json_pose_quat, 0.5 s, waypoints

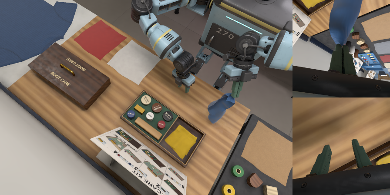R 404 -82 106, -3 25 -97, 25 94 23, 43. L 429 119 316, 42 39 -82, -68 73 -1, 2. Base. Camera 926 -31 969, -37 -19 -91, -56 82 6
{"right": {"position": [0.404, -0.082, 0.106], "rotation": [0.033, -0.122, -0.984, -0.122], "gripper": 0.043}, "left": {"position": [0.429, 0.119, 0.316], "rotation": [0.282, -0.351, 0.887, 0.108], "gripper": 0.002}, "base": [0.000, 0.000, 0.000]}

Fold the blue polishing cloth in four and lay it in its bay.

{"right": {"position": [0.407, -0.075, 0.113], "rotation": [0.064, -0.258, -0.948, -0.177], "gripper": 0.047}, "left": {"position": [0.432, 0.123, 0.316], "rotation": [0.288, -0.291, 0.908, 0.089], "gripper": 0.005}}
